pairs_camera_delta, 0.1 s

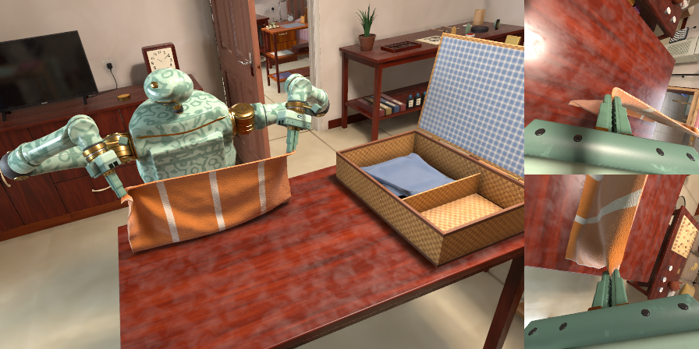R -418 54 1085, 46 87 16, 66 -22 -72, 3. L 97 -85 1217, -11 99 -3, -81 -11 -58, 3. Base. Camera 1596, -10 -85 -51

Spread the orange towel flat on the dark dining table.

R: position x=+7 y=+20 z=-7 rotation rx=+2.2 ry=+1.3 rz=+0.3 grip=-2 | L: position x=+8 y=+19 z=-6 rotation rx=+1.2 ry=+0.3 rz=+0.2 grip=-2 | base forward=+0 left=+0 turn_left=+0.0
